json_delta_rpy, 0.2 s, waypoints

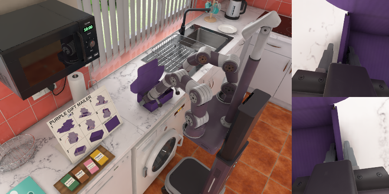R 500 -94 939, 49 -11 -86, -1 -99 12, 19. L 513 138 944, 52 12 -84, -3 -99 -16, 33. Base. Camera -305 1007 2137, 49 -54 -69, -72 -69 2

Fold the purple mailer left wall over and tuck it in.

{"right": {"position": {"x": 0.9, "y": -0.7, "z": -3.1}, "rotation": {"roll": -1.1, "pitch": -0.3, "yaw": -0.3}, "grip": 0.16}, "left": {"position": {"x": 0.3, "y": 0.1, "z": -6.6}, "rotation": {"roll": 0.2, "pitch": -0.2, "yaw": 0.0}}, "base": {"forward": 0.1, "left": -0.1, "turn_left": 0.0}}
